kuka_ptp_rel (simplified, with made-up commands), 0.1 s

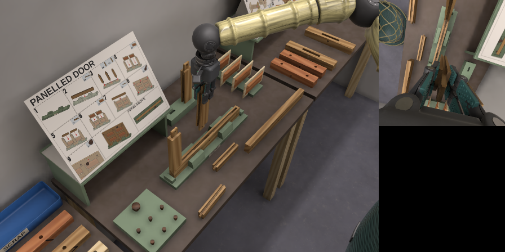R joints 126 32 58 90 -60 -80 -39, 802 -145 265, 1 0 -100, 100 -7 1, 21. Torso joints 561. Camera 285 661 1187, 38 -54 -75, -81 -58 0

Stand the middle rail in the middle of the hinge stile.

PTP_REL {A1 0.13, A2 0.37, A3 -0.07, A4 1.11, A5 -0.24, A6 0.38, A7 0.66}
GRIP(0.0)
